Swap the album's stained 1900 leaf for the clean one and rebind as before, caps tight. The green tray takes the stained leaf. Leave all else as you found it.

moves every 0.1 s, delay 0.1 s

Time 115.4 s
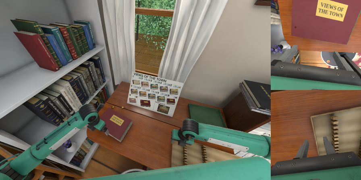C545 R570676305500600500595500469045e656600268 L446665323503600506587500451110e382631259 E494545

hold
hold
R501516499500500500493
R501529499500500500487
R500534499
R500532500500500501497
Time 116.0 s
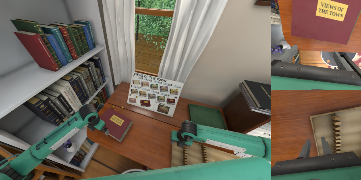C545 R570681305500600500595500469032e655603268 L446665323503600506587500451110e382631260 E494545

R500525499
R500516499
R501509499
hold
R502504500500500500471
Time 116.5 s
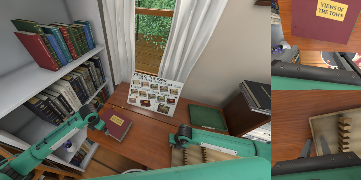C545 R570692305499600500595501469029e653608267 L446665323503600506587500451110e382631260 E494545

hold
R502504499
hold
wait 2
R498503503
R493502507
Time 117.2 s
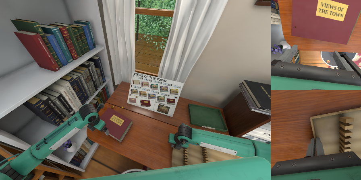C545 R570692305500600500595500469005e653608267 L446665323503600506587500451110e382631260 E494545

R484501514
R477501520501501502500
R473500523501501502500
R473500523501501502500
R473500524
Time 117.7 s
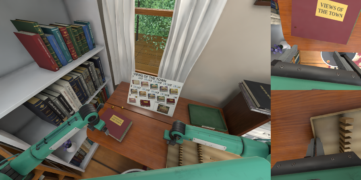C545 R562693312501600500595499468005e646615273 L446665323503600506587500451110e382631260 E494545

R474500523501501501500
R474500523
R475500522500501502500
R474500522500502502500
R474501523
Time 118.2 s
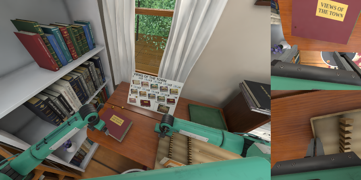C545 R551693322501600500594499467005e634623282 L446665323503600506587500451110e382631260 E494545

R474500522
R475500522500501502500e462516522
R475499522501502501500
R474499522
R475499522
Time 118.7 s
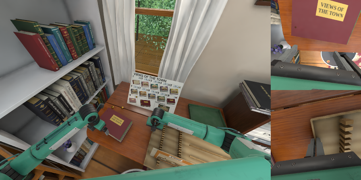C545 R537693334501600500593499465005e621629291 L446665323503600506587500451110e382631260 E494545

R476499521500502502500
R481499517
R486500513
R492500508
hold
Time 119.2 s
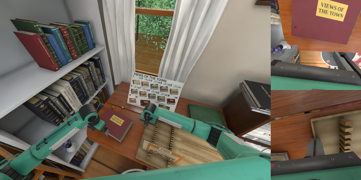C545 R527693343501600500593499463005e611631298 L446665323503600506587500451110e382631259 E494545

hold
hold
R501500499500500500500
hold
hold
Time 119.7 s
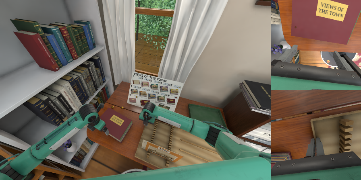C545 R526693344500600500593500463005e610631298 L446665323503600506587500451110e382631259 E494545

hold
R501500499500500500510
R501500499500500501507
R500499500
hold
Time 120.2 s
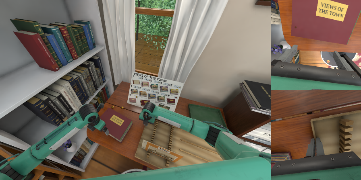C545 R526693344500600500593499463005e610631298 L447665323503600506587500451110e382631259 E494545

hold
hold
R501502499501500501512
R501500499
R502496499500500500515
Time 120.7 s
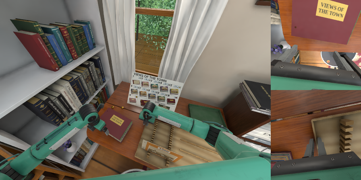C545 R526692344500600500593501463020e610631298 L447665323503600506587500451110e382631259 E494545

R501488500
R499479500500500500525
R493469503
R487463505500500500529
R482461507e468495524
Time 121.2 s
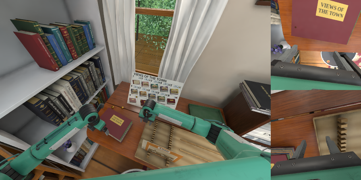C545 R524683345500600501593501463060e610629301 L447665323503600506587500451110e382631259 E494545

R481462508e465495525
R487474506e470496520
hold
R501500499
hold
